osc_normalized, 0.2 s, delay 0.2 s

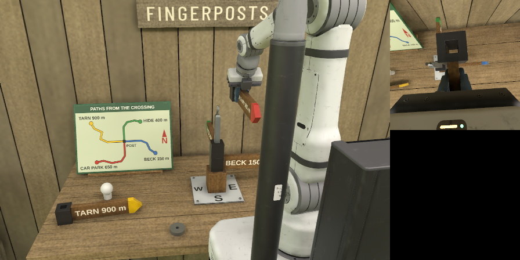R 512 24 408, 42 -4 -91, -7 -100 1, 18. Base. Camera -523 367 752, 90 -15 -40, -17 -99 0

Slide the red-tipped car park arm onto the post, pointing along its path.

[-0.031, 0.148, -0.002, 0.006, 0.002, 0.000, 1.00, 0.000, 0.000, 0.000]
